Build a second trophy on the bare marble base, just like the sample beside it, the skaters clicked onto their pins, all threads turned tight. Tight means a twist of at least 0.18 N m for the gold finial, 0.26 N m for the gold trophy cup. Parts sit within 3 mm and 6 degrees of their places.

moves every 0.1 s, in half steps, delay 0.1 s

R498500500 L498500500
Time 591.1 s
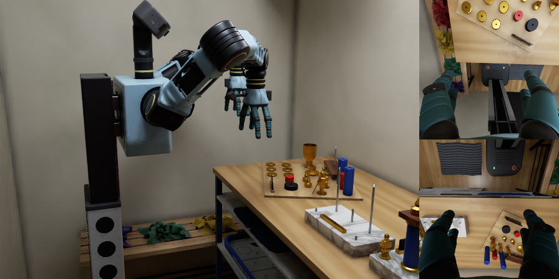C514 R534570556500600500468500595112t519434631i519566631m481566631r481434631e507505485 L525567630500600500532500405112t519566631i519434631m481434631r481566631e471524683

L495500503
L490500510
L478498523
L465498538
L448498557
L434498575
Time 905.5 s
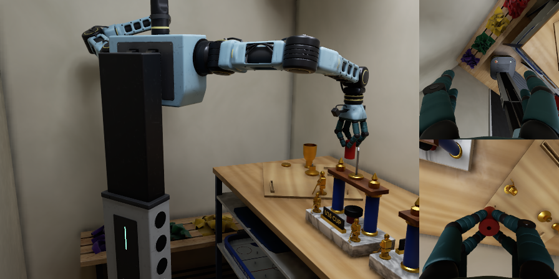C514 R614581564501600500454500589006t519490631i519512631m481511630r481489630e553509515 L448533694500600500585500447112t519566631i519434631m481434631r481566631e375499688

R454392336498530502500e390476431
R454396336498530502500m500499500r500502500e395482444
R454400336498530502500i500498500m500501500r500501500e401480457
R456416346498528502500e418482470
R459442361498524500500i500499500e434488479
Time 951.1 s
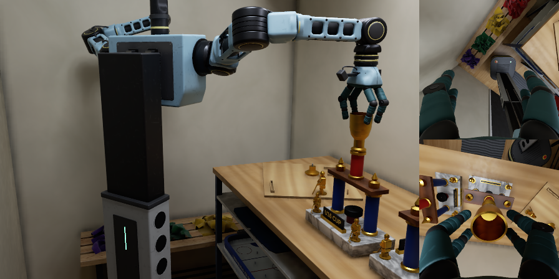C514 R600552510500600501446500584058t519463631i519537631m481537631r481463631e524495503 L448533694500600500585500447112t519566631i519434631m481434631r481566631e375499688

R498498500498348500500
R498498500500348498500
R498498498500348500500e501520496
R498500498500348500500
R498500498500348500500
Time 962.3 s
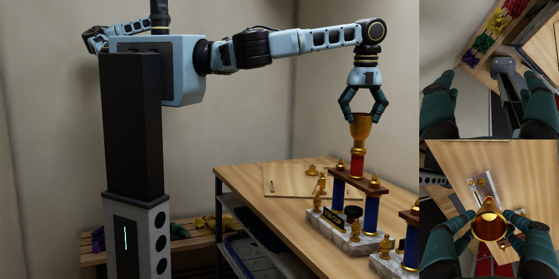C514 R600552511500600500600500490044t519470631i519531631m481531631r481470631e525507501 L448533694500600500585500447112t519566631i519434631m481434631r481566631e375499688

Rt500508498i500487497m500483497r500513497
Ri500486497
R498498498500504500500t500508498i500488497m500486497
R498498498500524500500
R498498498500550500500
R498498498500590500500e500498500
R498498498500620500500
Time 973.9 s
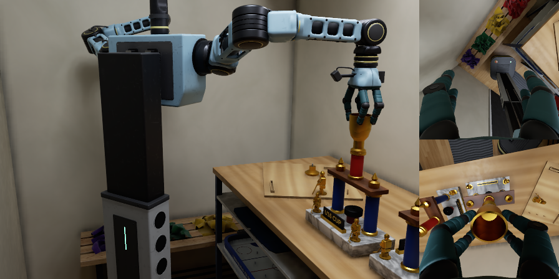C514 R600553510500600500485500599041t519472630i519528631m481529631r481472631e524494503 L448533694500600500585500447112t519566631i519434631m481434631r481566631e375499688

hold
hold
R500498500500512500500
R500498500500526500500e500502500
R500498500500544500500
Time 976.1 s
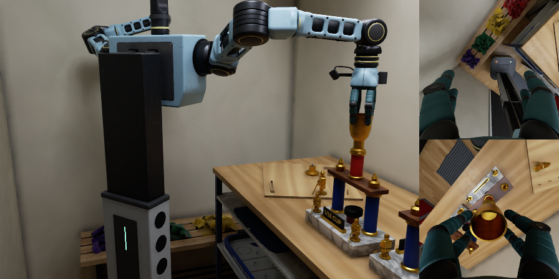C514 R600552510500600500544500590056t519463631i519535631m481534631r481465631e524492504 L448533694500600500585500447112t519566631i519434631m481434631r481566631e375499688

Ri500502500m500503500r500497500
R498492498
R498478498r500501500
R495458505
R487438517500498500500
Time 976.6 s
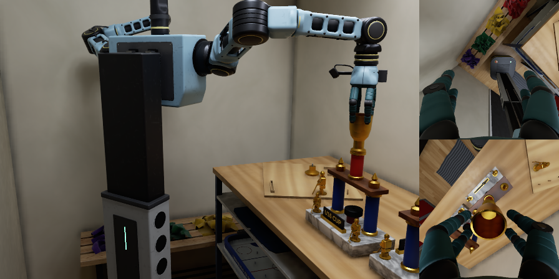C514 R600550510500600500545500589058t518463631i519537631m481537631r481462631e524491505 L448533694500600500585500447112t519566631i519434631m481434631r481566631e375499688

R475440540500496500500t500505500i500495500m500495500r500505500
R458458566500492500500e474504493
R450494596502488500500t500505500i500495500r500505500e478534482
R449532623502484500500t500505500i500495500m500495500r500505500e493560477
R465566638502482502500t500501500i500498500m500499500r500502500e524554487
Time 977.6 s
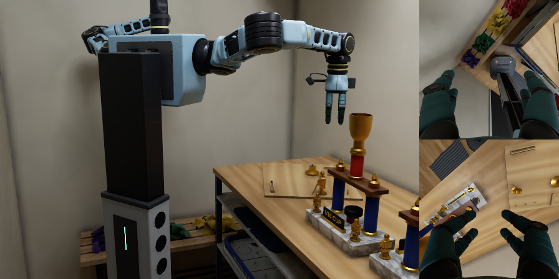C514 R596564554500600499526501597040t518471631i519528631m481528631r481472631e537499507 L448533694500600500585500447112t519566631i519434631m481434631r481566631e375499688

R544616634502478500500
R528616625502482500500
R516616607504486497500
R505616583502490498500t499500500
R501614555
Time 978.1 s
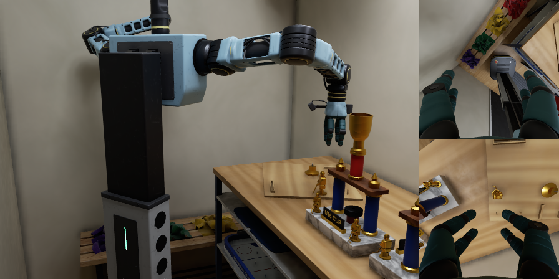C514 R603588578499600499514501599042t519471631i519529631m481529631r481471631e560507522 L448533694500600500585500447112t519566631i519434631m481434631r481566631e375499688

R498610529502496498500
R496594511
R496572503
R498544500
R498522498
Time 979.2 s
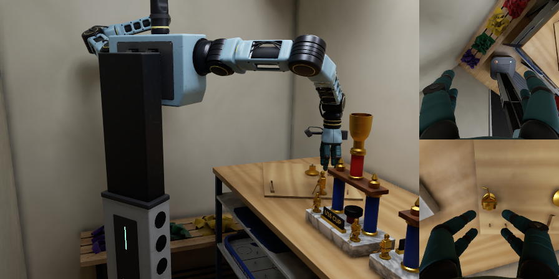C514 R603608582500600500512500599042t518471631i519529631m481529631r481471631e566513530 L448533694500600500585500447112t519566631i519434631m481434631r481566631e375499688

R498556498
R498554498
R498544498
R498526498
R498512500502500498500
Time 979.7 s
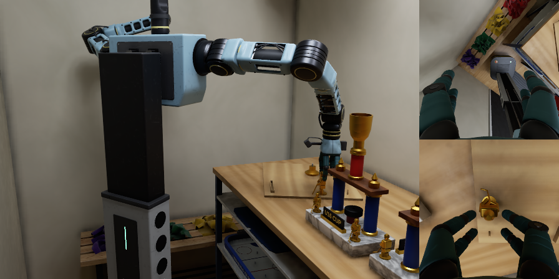C514 R603619583499600500511500599042t518471631i519529631m481529631r481471631e568517533 L448533694500600500585500447112t519566631i519434631m481434631r481566631e375499688

R498502498
Rt500505500i500495500m500495500r500505500
hold
hold
Rt500505500i500495500m500495500r500505500
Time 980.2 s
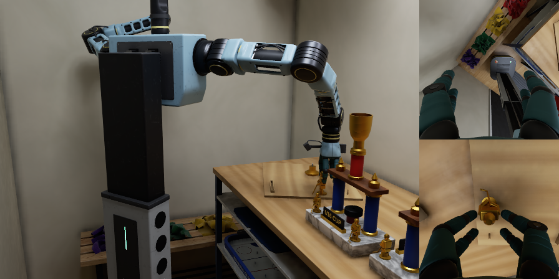C514 R603620582500600500511500599034t518475631i519526631m481526631r481474631e568517533 L448533694500600500585500447112t519566631i519434631m481434631r481566631e375499688

Rt500505500i500495500m500496500r500505500
Rm500496500r500505500
Rt500499500i500501500m500496500r500505500
Ri500501500m500496500r500505500
Rm500496500r500505500
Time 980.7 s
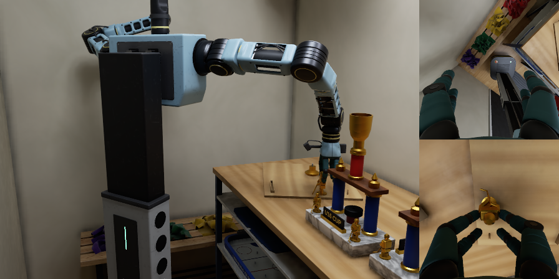C514 R603620582500600500511500599029t518478631i519523631m481520631r481481631e568517533 L448533694500600500585500447112t519566631i519434631m481434631r481566631e375499688

Rm500496500r500505500
Rm500496500r500505500
Rm500496500r500505500
Rm500496500r500505500
Rm500496500r500505500
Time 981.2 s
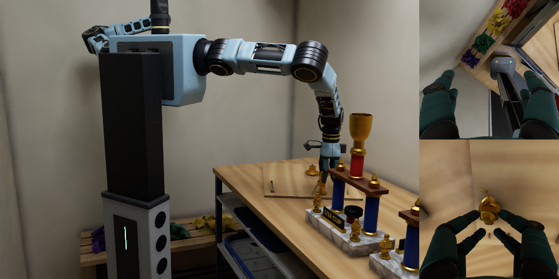C514 R603620582500600500511500599031t518477631i519524631m481515631r481487631e568517533 L448533694500600500585500447112t519566631i519434631m481434631r481566631e375499688

Rm500496500r500505500
Rm500501500r500505500
Rr500505500
Rt500508498i500487497m500489496r500510495
Rt500523490i500465483m500467480r500529479
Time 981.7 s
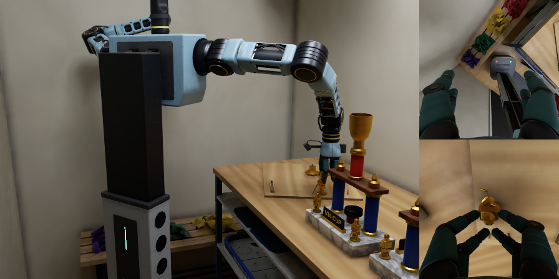C514 R603620582500600500511500599031t518477631i519524631m481513631r481494631e568517533 L448533694500600500585500447112t519566631i519434631m481434631r481566631e375499688

Rt500499500i500501500m500496501r500500501
Ri500502500m500498501
hold
Rm500495500
Rt500513496i500480493m500481490r500519489
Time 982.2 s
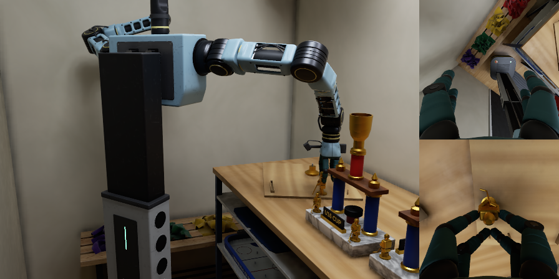C514 R603620582500600500511500599030t518477631i519523631m481509631r481494632e568517533 L448533694500600500585500447112t519566631i519434631m481434631r481566631e375499688

Rt500527488i500460478m500463472r500537470
Rt500538476i500449458m500454450r500547447
Rt501536478i500450459m500455452r500546449
hold
Rt501534480i500450458
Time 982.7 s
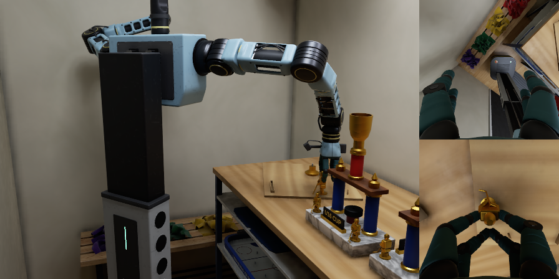C514 R603620582500600500511500599023t518481629i519520630m481505630r481497631e568517533 L448533694500600500585500447112t519566631i519434631m481434631r481566631e375499688

hold
hold
R498484500
R497466507
R500434522500496500500
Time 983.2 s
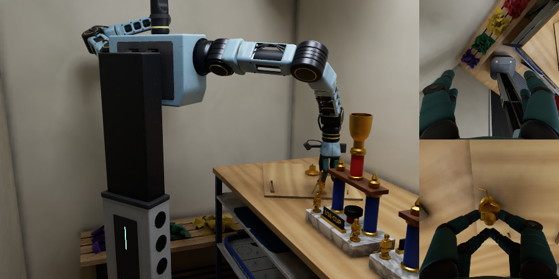C514 R603618583500600500511500599023t519481629i519520630m481505630r481497631e568516533 L448533694500600500585500447112t519566631i519434631m481434631r481566631e375499688

R501414545500492500500
R505412576502486500500
R505428605502478500500
R509456633502474500500
R512478651504474499500
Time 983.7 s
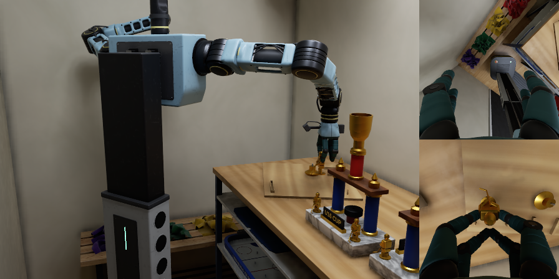C514 R604603599501600501500499600023t519481629i519520630m481505630r481497631e570517537 L448533694500600500585500447112t519566631i519434631m481434631r481566631e375499688

R512492659504478499500e538550617
R512496657504482497500
R508498639504486497500
R506502619
R503510587504494497500
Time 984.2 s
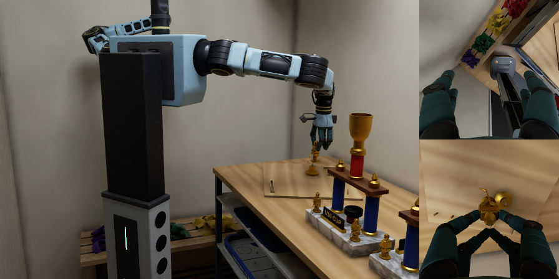C514 R607602630500600503487497599023t519481629i519520630m481505630r481497631e576526560 L448533695500600500585500447112t519566631i519434631m481434631r481566631e375499688

R502518559
R502518528t499534480i501450457
hold
hold
hold
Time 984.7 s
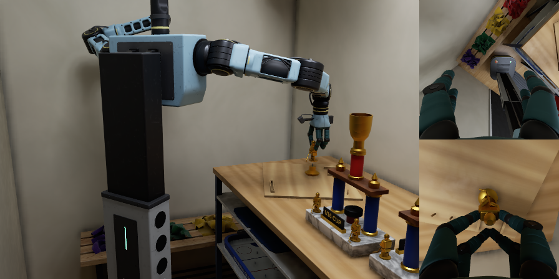C514 R608605637501600504486496599023t518481629i519520630m481505630r481497631e576529568 L448533694500600500585500447112t519566631i519434631m481434631r481566631e375499688

Ri501450457
Ri501450457
R498500500i501450457
R498506498i501450457
R498512498500498502500i501450457
R495518497i501450457
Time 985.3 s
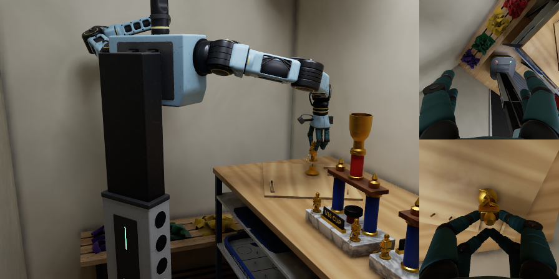C514 R608606637501600504486496599023t518481629i519520630m481505630r481497631e576529568 L448533694500600500585500447112t519566631i519434631m481434631r481566631e375499688

R498518498i501450457
R498516498i501450457
R498512498i501450457
R498506498i501450457
Rt500534481i501450457
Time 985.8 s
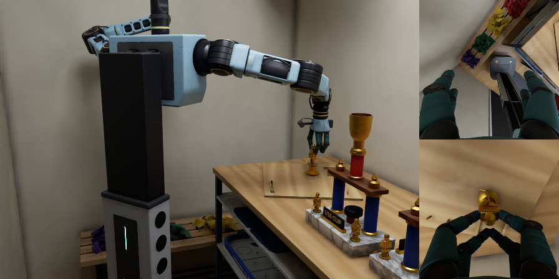C514 R608610637500600504485496599023t518481629i519520630m481505630r481497631e576531569 L448533694500600500585500447112t519566631i519434631m481434631r481566631e375499688

Ri501450457
Ri501450457
Ri501450457
Ri501450457
Ri501450457
Ri501450457
R500498498i501450457
Ri501450457
Ri501450457
Ri501450457
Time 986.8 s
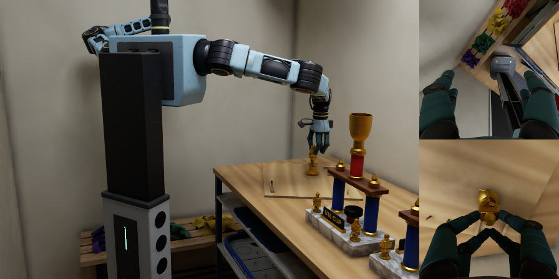C514 R608610637500600504485496599023t518481629i519520630m481505630r481497631e576531569 L448533694500600500585500447112t519566631i519434631m481434631r481566631e375499688

Ri501450457
Ri501450456
Ri501450456
R498502498i501450456
R498508498
R498516498
R498522498
R498524498
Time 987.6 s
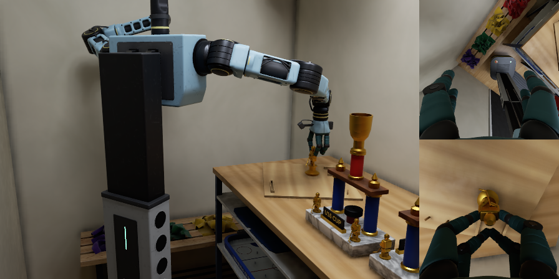C514 R608611637500600504485496599023t518481629i519520630m481505630r481497631e575531570 L448533694500600500585500447112t519566631i519434631m481434631r481566631e375499688

R500530498
R502530498500500500500t501535479i500450459
hold
R502518498
R502508498
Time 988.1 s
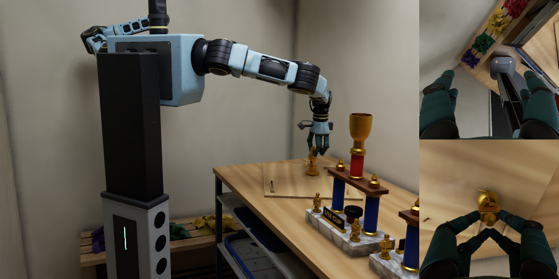C514 R608612637499600505485495599023t519481628i519520630m481505630r481497631e575532571 L447533694500600500585500447112t519566631i519434631m481434631r481566631e375499688

R502496498
R500484498
R499472496
R497462496
R495464497
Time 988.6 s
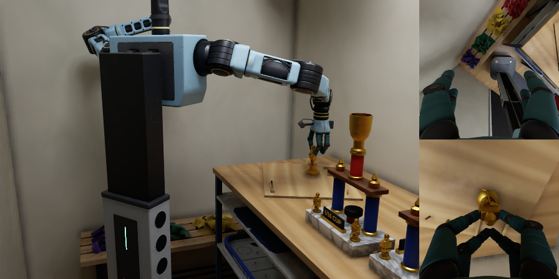C514 R608608637500600504485496599023t519481628i519520630m481505630r481497631e576530569 L448533695500600500585500447112t519566631i519434631m481434631r481566631e375499688

R495472497
hold
hold
hold
hold
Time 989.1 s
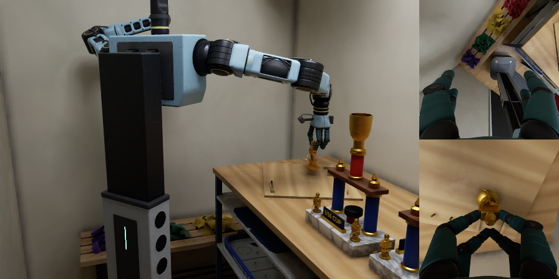C514 R608605637500600504485496599023t519481628i519520630m481505630r481497631e576529568 L448533694500600500585500447112t519566631i519434631m481434631r481566631e375499688

hold
hold
R498484498
R500466498
R500436498
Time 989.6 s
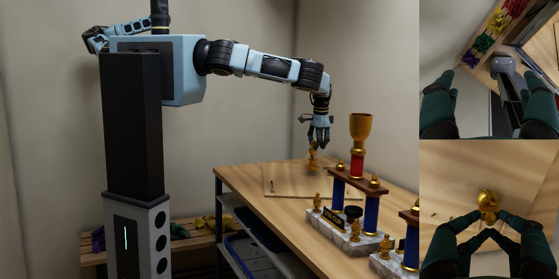C514 R608603637500600504485496599023t519481628i519520630m481505630r481497631e576529567 L448533694500600500585500447112t519566631i519434631m481434631r481566631e375499688

R499412496
R498394488
R497386474
R496384450
R497382423500498500500
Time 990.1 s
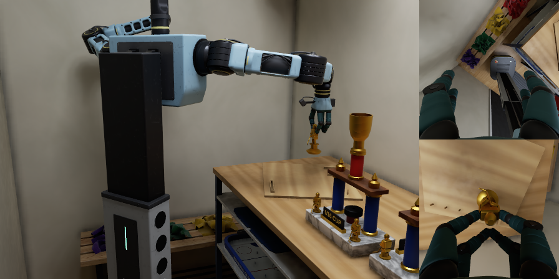C514 R608585635501600505485495599023t519481628i519520630m481505630r481497631e577524563 L448533694500600500585500447112t519566631i519434631m481434631r481566631e375499688

R496382391500496500500
R495382366
R494382348500496502500
R492384342498494502500
R494384340498494500500
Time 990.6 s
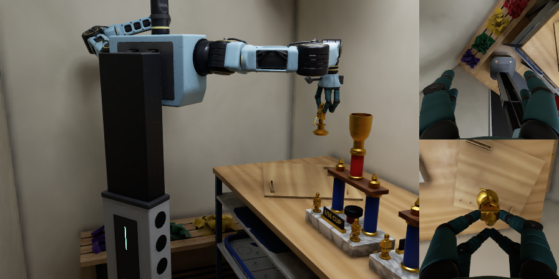C514 R607559608501600506482495598023t519481628i519520630m481505630r481497631e571514538 L448533694500600500585500447112t519566631i519434631m481434631r481566631e375499688

R494384340498494500500e442480404
R494384340e442490418
R494384338498496502500e443492430
R494386338498494502500e438474435
R493390336e433452440
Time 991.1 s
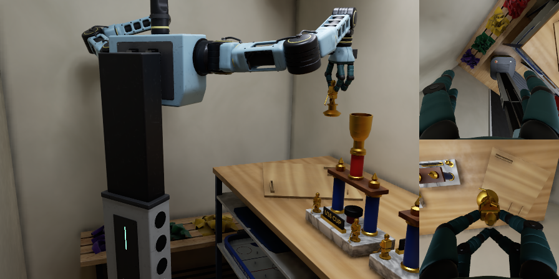C514 R607537578501600506479494598023t519481628i519520630m481505630r481497631e561511523 L448533694500600500585500447112t519566631i519434631m481434631r481566631e375499688

R492404338498494500500e421428445
R492422340e410414451
R492448342500494498500e402410459
R492470342e410424469
R492486342500494498500e426454476
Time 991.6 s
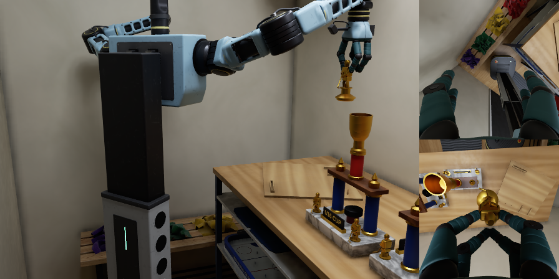C514 R606521545500600506475494597023t519481628i519520630m481505630r481497631e544497511 L448533694500600500585500447112t519566631i519434631m481434631r481566631e375499688

R493494346e447482482
R494500362498496498500
R496506382
R497514413498498498500
R496520442
